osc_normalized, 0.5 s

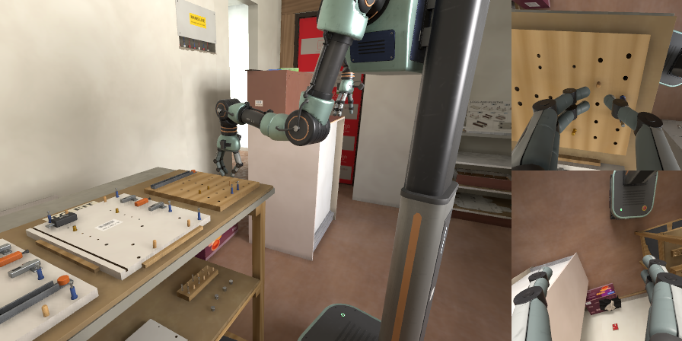R 352 -381 279, 0 0 -100, 0 100 0, 126, tips 0 -75 146, 12 74 147, -12 74 147. L 495 239 88, 10 -4 -99, -96 -26 -9, 19, tips 0 19 146, 12 -18 147, -12 -18 147. Base. Camera -255 897 393, 65 -70 -29, -73 -68 0

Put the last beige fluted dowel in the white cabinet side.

[0.000, 0.000, 0.000, 0.000, 0.000, 0.000, -1.00, 0.000, 0.000, 0.000, 0.000, 0.000, 0.000, 0.000, 0.000, 0.000, 0.011, -0.031, -0.012, 0.000, 0.000, 0.000, 0.69, 0.000, 0.000, 0.000, 0.000, 0.000, 0.000, 0.000, 0.000, 0.000, 0.000, 0.000, 0.000]
